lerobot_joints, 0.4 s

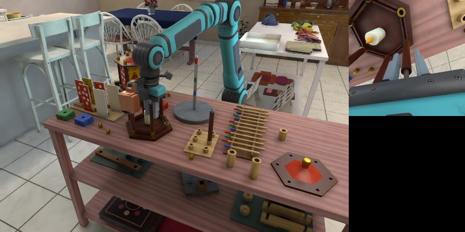R joints 15 20 83 0 77 0, 827 -208 879, 0 0 -100, 26 97 0, 30. Camera 1522 171 1336, -79 -33 -51, -38 93 0
{"j1.pos": 15.2, "j2.pos": 19.9, "j3.pos": 82.7, "j4.pos": 0.2, "j5.pos": 77.2, "j6.pos": -0.2, "grip.pos": 27}

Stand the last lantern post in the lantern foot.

{"j1.pos": 15.3, "j2.pos": 19.6, "j3.pos": 81.3, "j4.pos": 0.2, "j5.pos": 78.9, "j6.pos": -0.2, "grip.pos": 27}
